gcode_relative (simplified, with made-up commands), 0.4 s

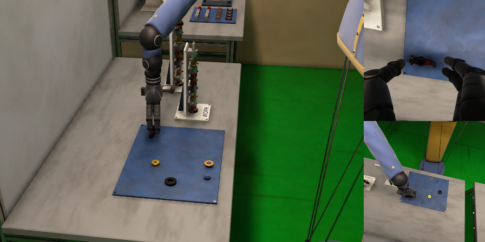R 797 -311 60, -1 0 -100, 1 100 0, 92, tips 0 -58 177, 15 57 178, -15 57 178. Base. Camera 667 1321 1022, 1 -86 -51, -100 -1 0

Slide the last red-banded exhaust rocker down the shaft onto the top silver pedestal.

G91 G1 X2.7 Y-1.6 Z-7.5 A0.0 B0.0 C0.0 S92.9
